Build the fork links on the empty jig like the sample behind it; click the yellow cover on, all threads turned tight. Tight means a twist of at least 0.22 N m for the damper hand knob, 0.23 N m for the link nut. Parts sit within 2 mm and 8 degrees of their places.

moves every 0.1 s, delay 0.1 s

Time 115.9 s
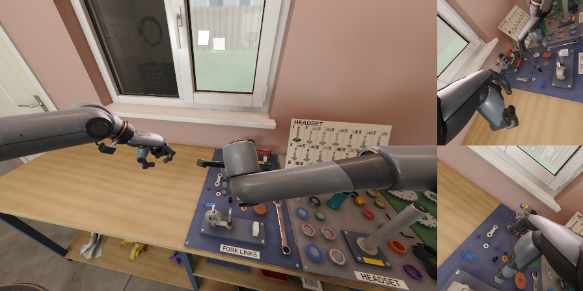C536 R508605339491600503517499598096t517488622i529605624m506602625r483600622e596544288 L450589342500600501421501438013t517475608i526433609m506456575r487460567e381532254

hold
hold
Rm500501500r500501500
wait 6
R502498502t500511502i500495501m500495500r500495500
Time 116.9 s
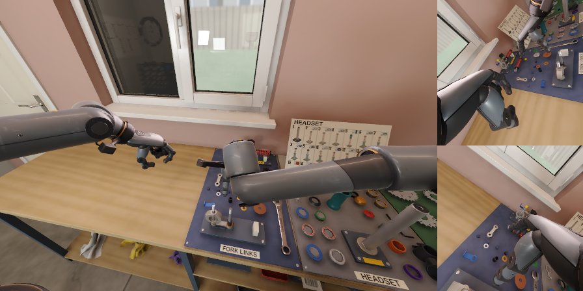C536 R508605339491600503517499598096t517487622i529606623m506607624r482607621e596544288 L450589342500600501421501438013t517475608i526433609m506456575r487460567e381532254

R504496506t500517502i499490501m500489500r501489500
R506499511500500499500t500517501i499489501m500488500r501488500e500496499
R508505515500500498500t500512500i499488500m500488500r501488500
R511509520500500498500t500511500i499488500m500488500r501488500
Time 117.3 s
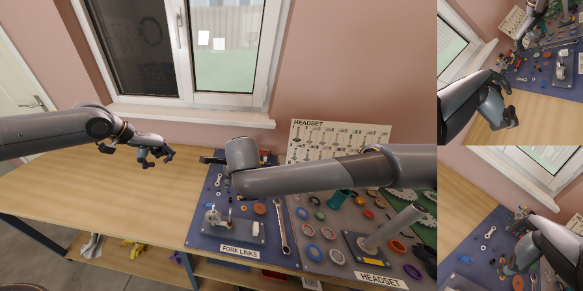C536 R510605343492600503517499598075t517504624i528595625m506596624r483596621e596543288 L450589342500600501421501438013t517475608i526433609m506456575r487460567e381532254

R513512524499500497500t500513500i499488500m500488500r501488500
R515514526499500496500t500510500i499488500m500488500r501488500
R514515526499500496500i499489500m500488500r501488500
R514515526500500496500t500503500i500495500m500495500r500495500e493504505
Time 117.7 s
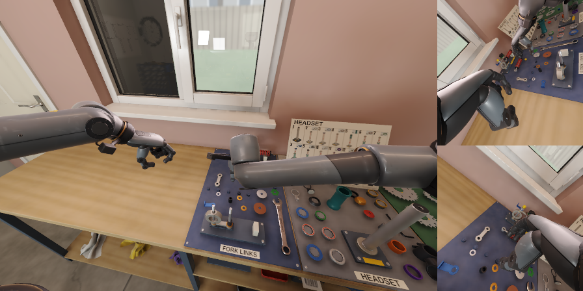C536 R516610353497600501517499598048t517517624i527580625m506582624r484582621e595546289 L450590342500600501421501438013t517475608i526433609m506456575r487460567e381532254

R514515527500500496500i500496500m500495500r500495500
R515515527500500495500t500500499m500499500
R515517526499500495500t500505499i500495499m500498499
R515517526499500495500t500501500i500499500m500499500
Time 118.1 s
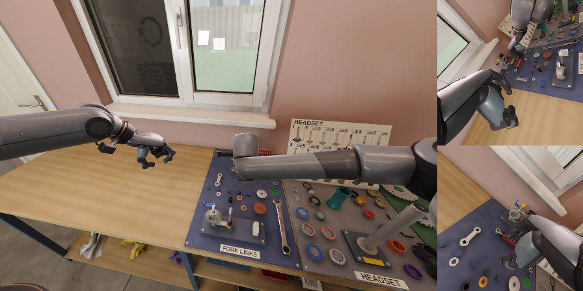C536 R522617364503600500517499599041t517518623i526575625m506576624r485575621e592548291 L450589342500600501421501438013t517475608i526433609m506456575r487460567e381532254

R514517526500500495500t500506500i500497500m500498500
R513517526500500496500t500498501i500501501m500499501
R514517525500500496500i500501500e488509507
R513516524500500497500e487507507
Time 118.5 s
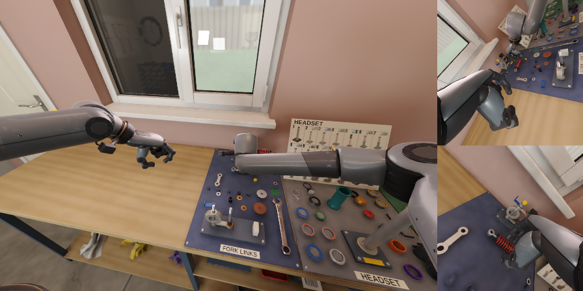C536 R529624376510599498517500599036t517521624i526573625m506575625r485575621e588552294 L450589342500600501421501438013t517475608i526433609m506456575r487460567e381532254

R511515522500500498500t500499500
R510514518
R509513514
R506511508
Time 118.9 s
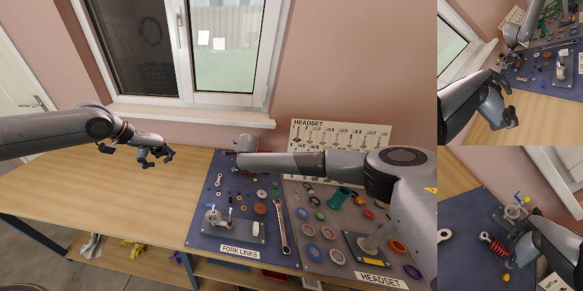C536 R534631385513599498517500599039t517519624i526575625m506575625r485575621e583557297 L450589342500600501421501438013t517475608i526433609m506456575r487460567e381532254

R503509504
R501505502
hold
hold
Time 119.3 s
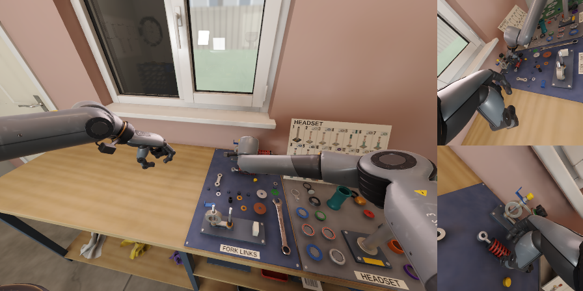C536 R535634387513599498517500599039t517519624i526575625m506575625r485575621e582559297 L450589342500600501421501438013t517475608i526433609m506456575r487460567e381532254

hold
R501506499500500499500
R500513499
R500516500
R500514500500499500500
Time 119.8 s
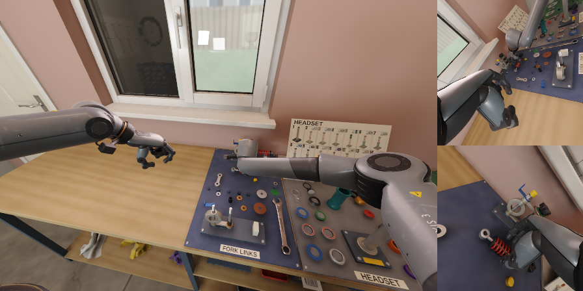C536 R535637386514599498517500599039t517519624i526575625m506575625r485575621e582561298 L450589342500600501421501438013t517475608i526433609m506456575r487460567e381532254

R500512499
R500508499
R500504500
hold
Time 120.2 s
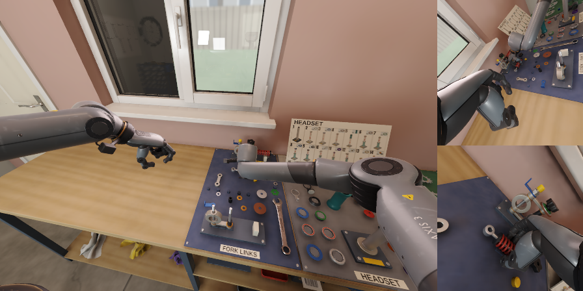C536 R535642386514599498516500599039t517519624i526575625m506575625r485575621e581564298 L450589342500600501421501438013t517475608i526433609m506456575r487460567e381532254

hold
Rt500503500i500497500m500497500r500497500
Rt500505500i500495500m500494500r500495500
Rt500505500
Rt500505500i500495500m500494500r500495500
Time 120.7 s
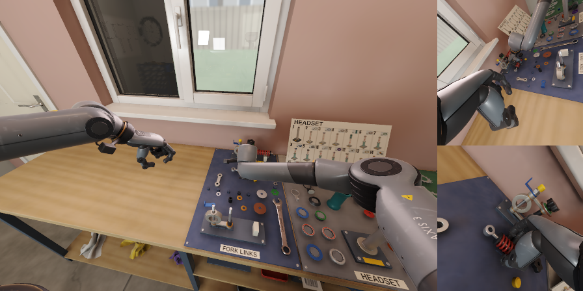C536 R535642386514599498516500599032t517522624i526571625m506571625r485572621e581564298 L450589342500600501421501438013t517475608i526433609m506456575r487460567e381532254

Rt500505500i500495500m500494500r500495500
Rt499500500i500495500m500499500r500495500
Rt500505499i500498500m500498499r500495500
Rt501515496i500494498m500496498
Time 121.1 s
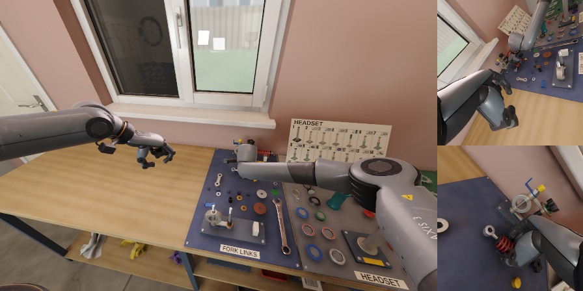C536 R535642386514599498516499599028t517523624i525568625m506568625r486566621e581564298 L450589342500600501421501438013t517475608i526433609m506456575r487460567e381532254

Rt502524493i499490497m500494498r500497499
Rt502524492i499488496m500493497r500496499
Rt502524492i499487496m500492497
Rt502523493
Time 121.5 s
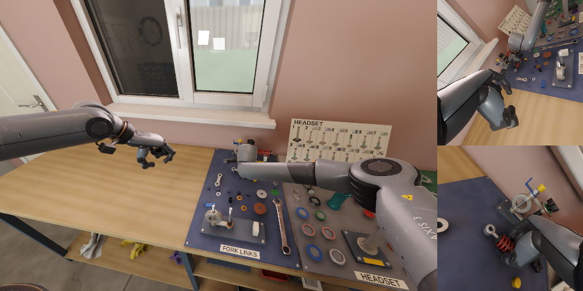C536 R535642386514599498516500599025t517526623i525568625m506568625r486566621e581564298 L450589342500600501421501438013t517475608i526433609m506456575r487460567e381532254

hold
hold
hold
R500496500e499495501 L500496500
R500490500e499488501 L500491500e500491500
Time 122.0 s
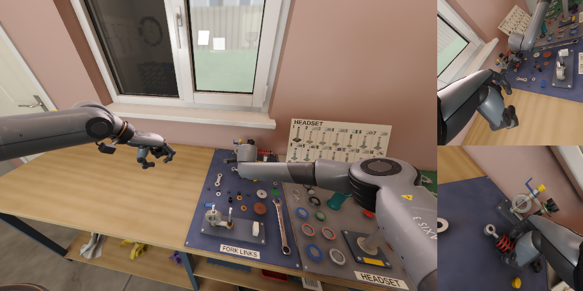C536 R535642386514599498516500599025t517526623i525568625m506567625r486566621e581564298 L450589342500600500421500438013t517475608i526433609m506456575r487460567e381532254

R500483500e500482500 L500484499e500484500
R501478499e500478500 L500479499e500479500
R500473499e501476500 L500474499e500478500
R500471500e501476500 L500473499e500478499
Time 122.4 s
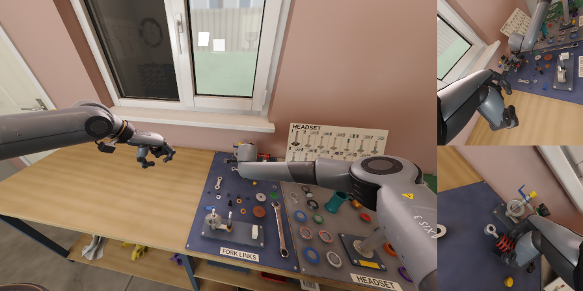C536 R535642386514599498516500599025t517526623i525568624m506567625r486566621e581564298 L450589342500600501421501438013t517475608i526433609m506456575r487460567e381533254

R500475500e501477500 L500476500e500479500
R500478500e500479500 L500479500e500479500
R500479500e500479500 L500479500e500479500
R500478500e500479500 L500479499e500479500
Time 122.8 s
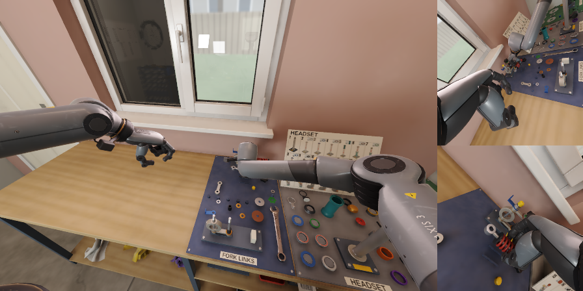C536 R535640386514599498516500599025t517526623i525568624m506567625r486566621e581562297 L450587342500600501421501438013t517475608i526433609m506456575r487460567e381532254

R500478499e500479500 L500479499e500479500
R500478499e500479500 L500479499e500479500
R500479500e499479500 L500480500e500479500
R500479500e499479500 L500480500e500479500
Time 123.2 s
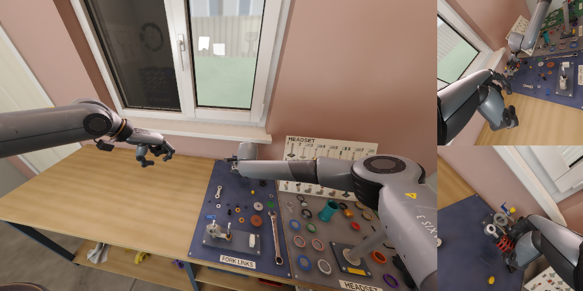C536 R535640386514599498516500599025t517526623i525568624m506567625r486566621e581563298 L450588342500600501421501438013t517475608i526433609m506456575r487460567e381533254

R500478500e500478500 L500479500e500479500
R500478499e500479500 L500478499e500479500
R500479499e500479500 L500480499e500479500
R500483499e499481500 L500483499e500479500
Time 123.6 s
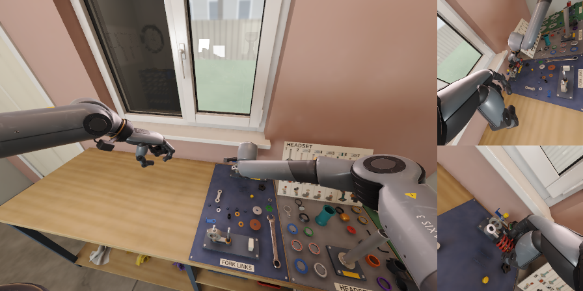C536 R535640386514599498516500599025t517526623i525568624m506567625r486566621e581563297 L450588342500600501421501438013t517475608i526433609m506456575r487460567e381533254

R500488500e498486501 L500489499e500483501
R500495500t501523493r500495498 L500495500
hold
hold
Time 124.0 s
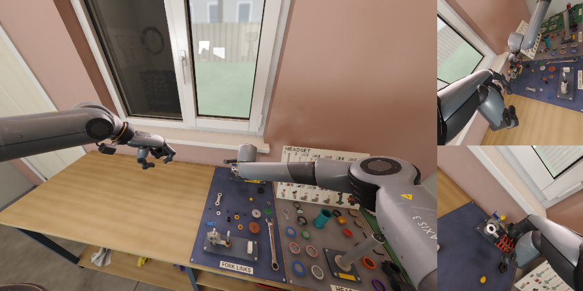C536 R535642386514599498516500599025t517526623i525568624m506567625r486565621e581563298 L450590342500600500421500438013t517475608i526433609m506456575r487460567e381532254

hold
hold
R500493497
R499489493
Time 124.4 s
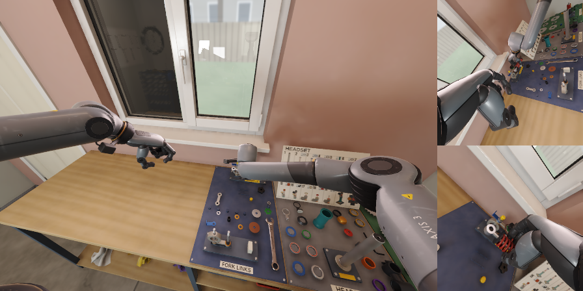C536 R535642386514599498516500599025t517526623i525568624m506567625r486565621e581563298 L450589342500600500421500438013t517475608i526433609m506456575r487460567e381532254

R498490483
R496495470
R495498459e520491491
R493500452500499500500e520491490
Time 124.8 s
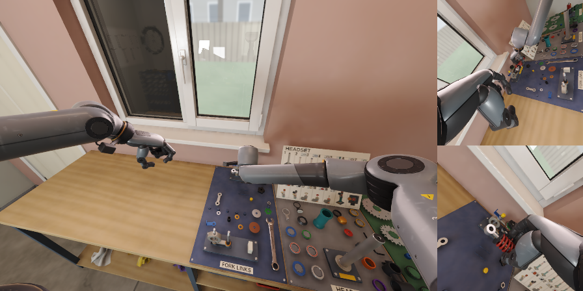C536 R534639377514599498516499599025t517526623i525568624m506567625r486565621e586560295 L450589342500600500421501438013t517475608i526433609m506456575r487460567e381532254

R493502450e519494490
R493503449499499500500e517496490
R493505449499499500500e516499491
R493505449499499500500e513501492
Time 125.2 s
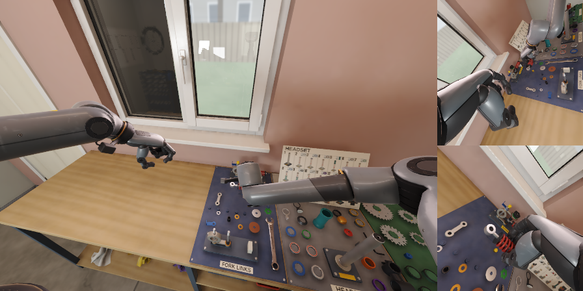C536 R531640356514599499515499599025t517526623i525568624m506567625r486565621e594558291 L450589342500600500421501438013t517475608i526433609m506456575r487460567e381532254

R493506450499499500500e510502494
R493507450e508505496
R493509449499499500500e506507495
R493509451e505509496
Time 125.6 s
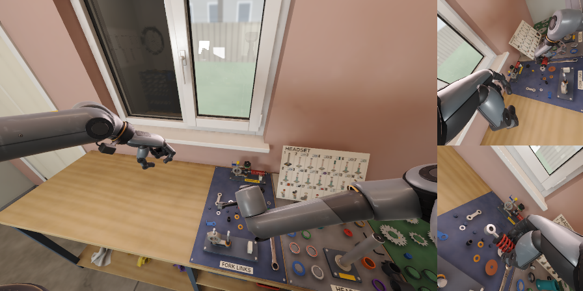C536 R528643334513599499513499599025t517526623i525568624m506567625r486565621e598559288 L450589342500600500421500438013t517475608i526433609m506456575r487460567e380532254

R494509456e500512499
R494511461499499499500e497514501
R496512473e498511501
R498512484e498509501
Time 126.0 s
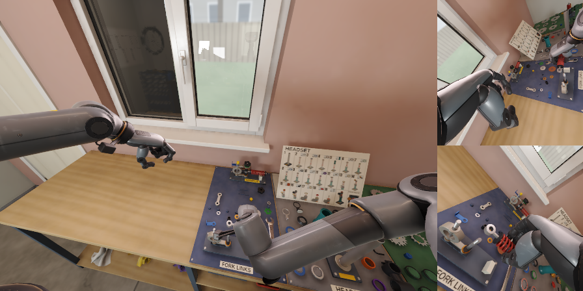C536 R525648316514599499512500599025t517526623i525568624m506567625r486565621e599564287 L450589342500600501421501438013t517475608i526433609m506456575r487460567e381532254

R498506493e498505501
Re499500501
R500500500
hold
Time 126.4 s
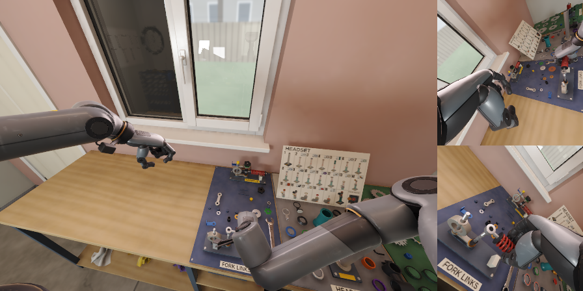C536 R525651313514599498512500599025t517526623i525568624m506567625r486565621e598567288 L450589342500600501421501438013t517475608i526433609m506456575r487460567e381532254

hold
R500501500500500499500
R501503501499501498500
R501504501
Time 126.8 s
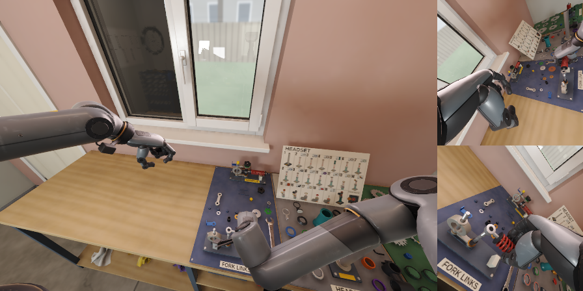C536 R525651314515599498512500599025t517526623i525568624m506567625r486565621e598567288 L450590342500600501421501438013t517475608i526433609m506456575r487460567e381532254

R500504501
R500504500
R500503499
hold
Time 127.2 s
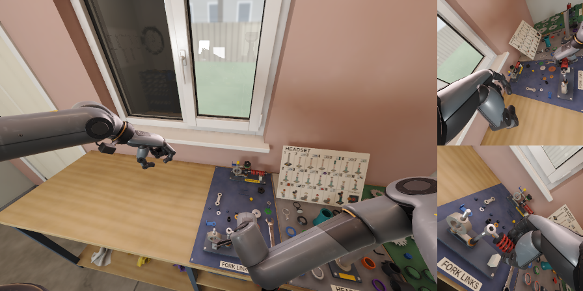C536 R525653314516599497513501599025t517526623i525567624m506567625r486565621e597568288 L450590342500600501421501438013t517475608i526433609m506456575r487460567e381532254

R500500500
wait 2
R500508500
R500516500
R500520499
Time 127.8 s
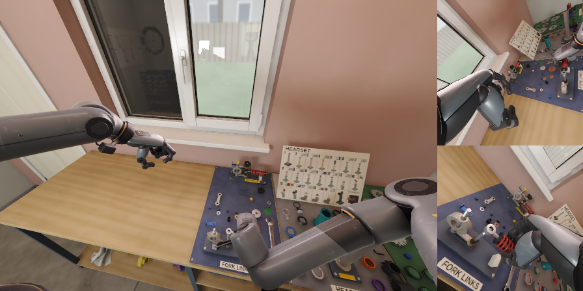C536 R525655314516599497513501599025t517526623i525567624m506567625r486565621e597569288 L450589342500600501421501438013t517475608i526433609m506456575r487460567e381532254

R500520499e494510502
R500520500
R500524499m500493498r500497499
R501527498499500500500t503524493r500498500
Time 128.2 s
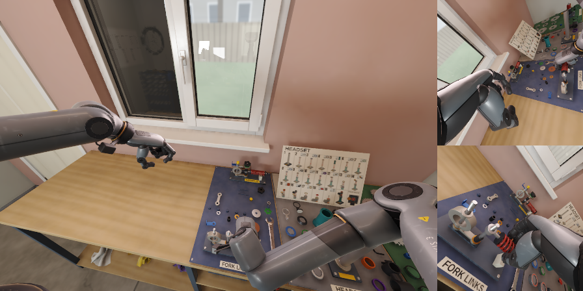C536 R525662315516599498513500599024t516526623i525566624m506567624r486565620e595573290 L450589342500600501421501438013t517475608i526433609m506456575r487460567e381532255

R500518501t502515495m500495499r500495499
R500510500t500505499i500496500m500496500r500494498
Rt501505499i500495500r500499500
Rt501506498i500494499m500497500r500500501
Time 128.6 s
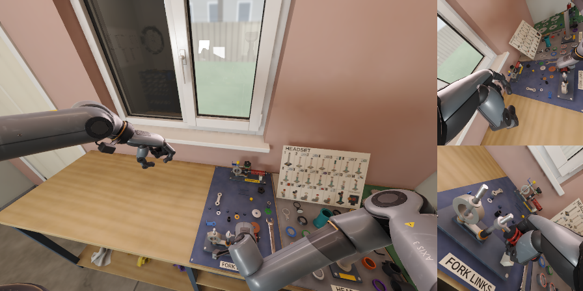C536 R525671314516599497513501599000t518546618i524557622m506558622r486561620e593579288 L450589342500600500421500438013t517475608i526433609m506456575r487460567e381532254

Rt502508497i499493498m500496499r500501501
Rt501509497r500499500
Ri499492498r500498500
Rt501504498i500496499m500499500r500499500
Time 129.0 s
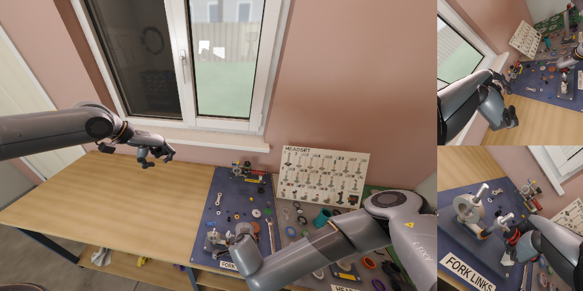C536 R525671314516599497513501599000t518546619i524556623m506555622r486561620e593579289 L450589342500600501421501438013t517475608i526433609m506456575r487460567e381532254

Rt500500499i500500499m500501501r500501500
Rt500499499i500501499m500502500r500502500
Rt500499500i500502500m500503500r500503500
Rt500498500i500502500m500504500r500503500
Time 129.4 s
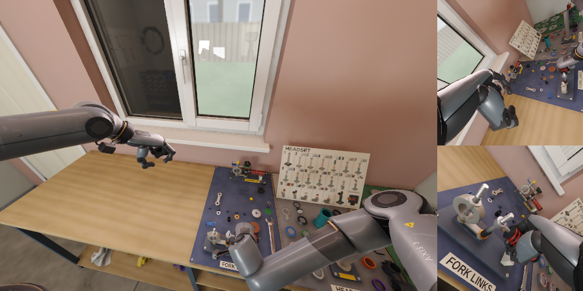C536 R525671314516599497513501599000t517545619i524557622m506555623r486562620e593579289 L450589342500600501421501438013t517475608i526433609m506456575r487460567e381532254

Rt500497500i500503500m500504500r500503500
Rt500487503i501511501m500511501r499508500
Rt500478504i502520502m500516502r499513500
Rt500478504i501516502m500515502r499513500
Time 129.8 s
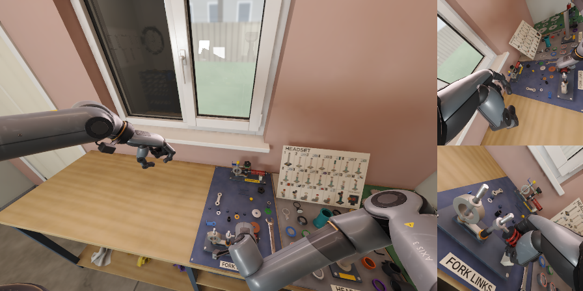C536 R525671314516599497513501599004t517541619i525561623m506561623r486566621e593579289 L450589342500600501421501438013t517475608i526433609m506456575r487460567e381532254

Rt500484502i501508501m500510501r499511500
Rr499507500
Rt500496500
Rm500501500
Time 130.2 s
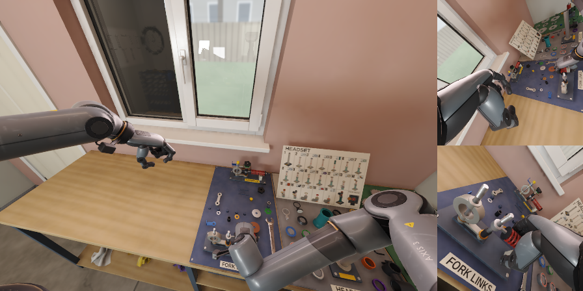C536 R525671314516599497513501599041t517519623i526576625m506576624r484581621e593579289 L450589342500600501421501438013t517475608i526433609m506456575r487460567e381532254

Ri500501500r500498500
R501498501500498501500r500497500
R501494504501494503500r500496500
R502489504501492504500e511484497
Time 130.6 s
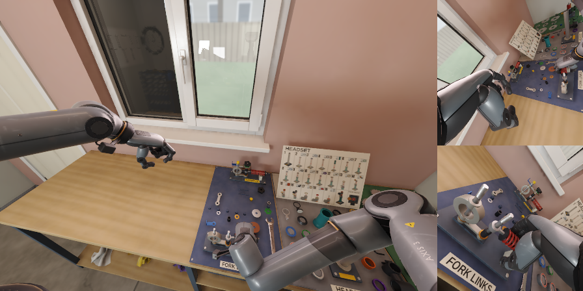C536 R525670314516599497512501599043t517517623i526577625m506577624r484582621e594578288 L450589342500600501421501438013t517475608i526433609m506456575r487460567e381532254

R502484503500493503500
R501483502500495502500r500498500
R500487501
R499492500
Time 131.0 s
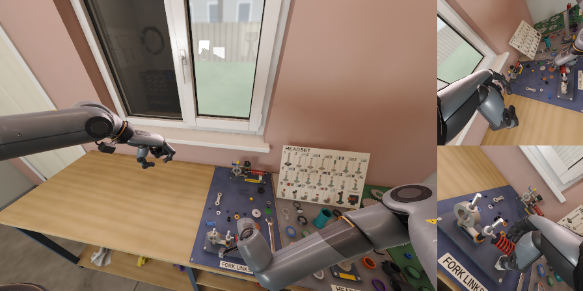C536 R525664316511599500502500600043t517517623i526577625m506577624r485579621e598572287 L450589342500600501421501438013t517475608i526433609m506456575r487460567e380532254

R500496500
hold
hold
hold
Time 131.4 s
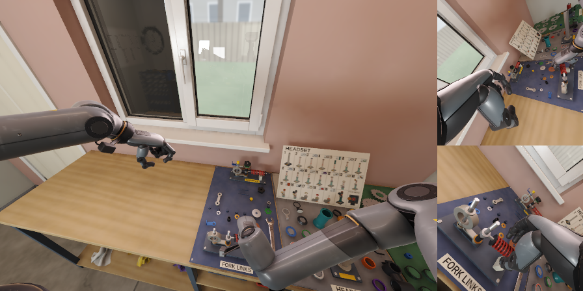C536 R526662316511599500501500600043t517517623i526577625m506577624r485578621e599570287 L450589342500600501421501438013t517475608i526433609m506456575r487460567e381532254

R500504503501495501500
R500508505502491502500
R500511503501493502500
R501512501
R500509500e497504501
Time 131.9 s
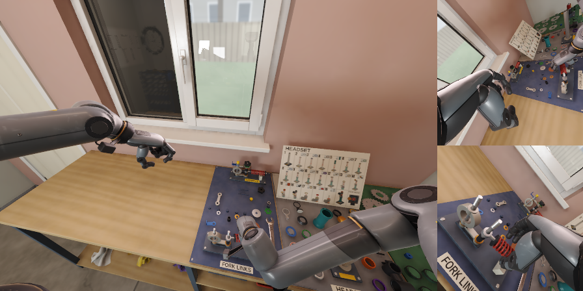C536 R525666317509600502492499600043t517517623i526577625m506577624r485578621e600572285 L450589342500600501421501438013t517475608i526433609m506456575r487460567e381532254

R500506500e496502502
R500503500
hold
hold
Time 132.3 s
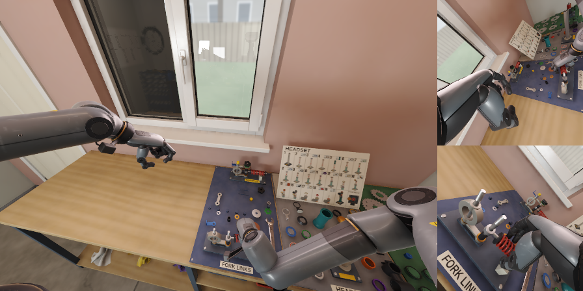C536 R525668317509600502492499600043t517517623i526577625m506577624r485578621e600573286 L450589342500600501421501438013t517475608i526433609m506456575r487460567e381532254

Rt500504500i500495500m500495500r500495500
hold
Ri500495500m500495500
Rt500503500i500495500m500495500r500496500
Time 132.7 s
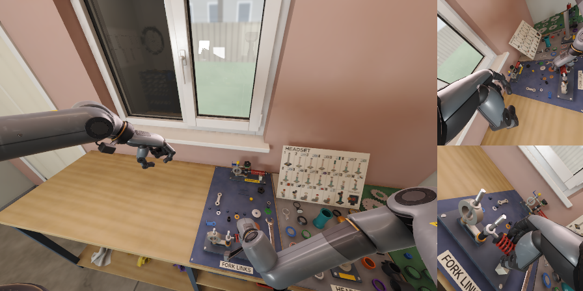C536 R525668317509600502492499600036t517520623i526573625m506573624r485573621e599573286 L450589342500600501421501438013t517475608i526433609m506456575r487460567e381532254

Rt500503500i500495500m500495500r500496500
Ri500495500m500495500r500496500
Rt500503500i500495500m500495500r500496500
Rt500503500i500500499m500495500r500496500
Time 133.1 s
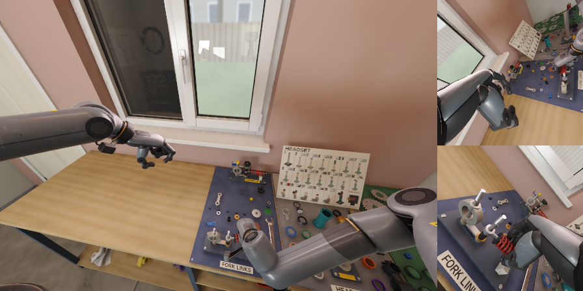C536 R526668317509600502493499600029t517522623i525568625m506568625r485569621e599573286 L450589342500600501421501438013t517475608i526433609m506456575r487460567e381532254

Rt500499500i500501500m500495500r500496500
Rt500508499i500495499m500499499r501494500
Rt501517496i499489498m500497498
Rt502525493i499485496m500495497
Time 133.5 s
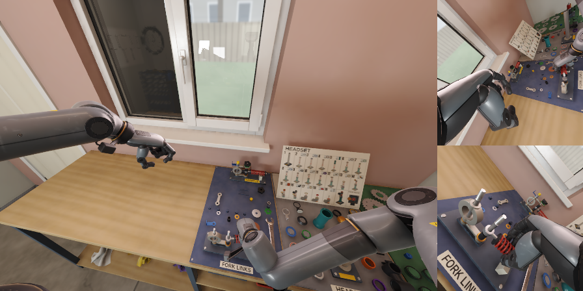C536 R526668317509600502492499600026t517524623i525567625m506566625r486563621e600573286 L450589342500600501421501438013t517475608i526433609m506456575r487460567e381532254

Rt502523493i499487496m500493497
Ri499485496m500492498r500497499
Rt502522494r500496499
hold
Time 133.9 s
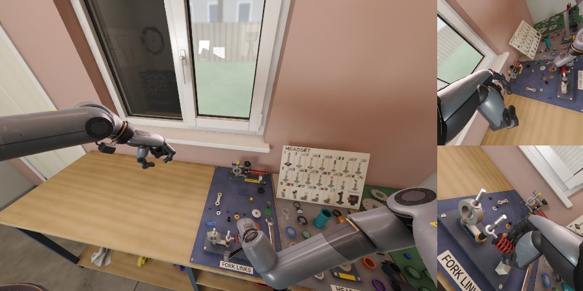C536 R526668317509600502492499600025t517525623i525567625m506566625r486563621e599573286 L450589342500600501421501438013t517475608i526433609m506456575r487460567e381532254

Rm500492497
R499499499501502498500
R499497497502505496500
R499496496501507494500
R498496495500508494500
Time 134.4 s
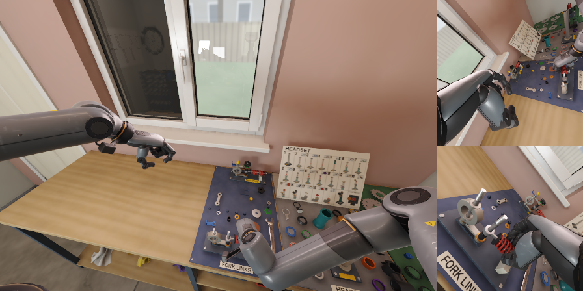C536 R525668317512599503496497600025t517524623i525566625m506565625r486562621e598574287 L450589342500600501421500438013t517475608i526433609m506456575r487460567e380532254

R498497495500509495500t503523493m500493497
R499499495500509497500
R499500496500507498500
R499502498
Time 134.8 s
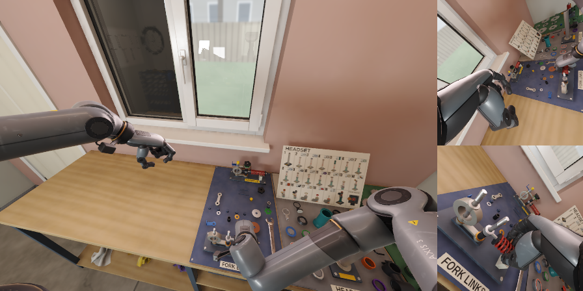C536 R525667314519598501510497599025t517524623i525566625m506565625r486561621e593578289 L450589342500600501421501438013t517475608i526433609m506456575r487460567e381532254

R500503500500501501500
R500504500
R500504500500500502500e500499500
hold
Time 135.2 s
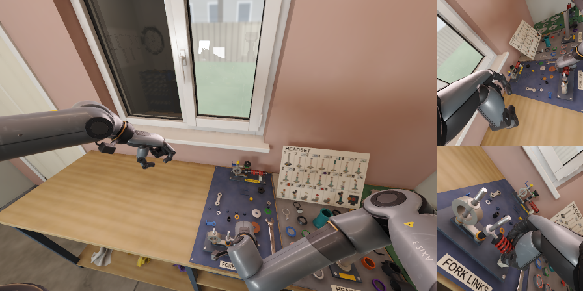C536 R525669314519598500512497599025t517524623i525566625m506565625r486561621e593579289 L450589342500600501421501438013t517475608i526433609m506456575r487460567e381532254

hold
hold
R500501500500500499500
R500501500500500498500
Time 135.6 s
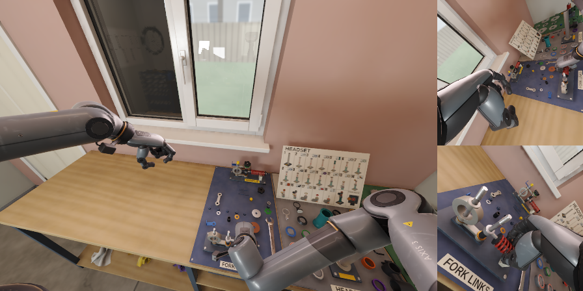C536 R525669314518598500512497599024t517524623i525566625m506565625r486560620e593578289 L450590342500600501421501438013t517475608i526433609m506456575r487460567e381532254

R499502500500500497500
hold
R500502500499500498500
R500502500499500499500
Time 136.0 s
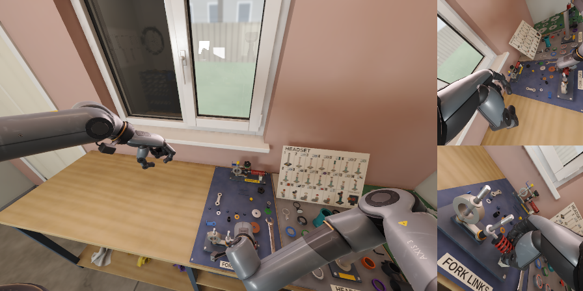C536 R525670314521598500512497599024t517524623i525566625m506565624r486560620e591579290 L450590342500600501421501438013t517475608i526433609m506456575r487460567e381532254

hold
hold
R500500500
hold
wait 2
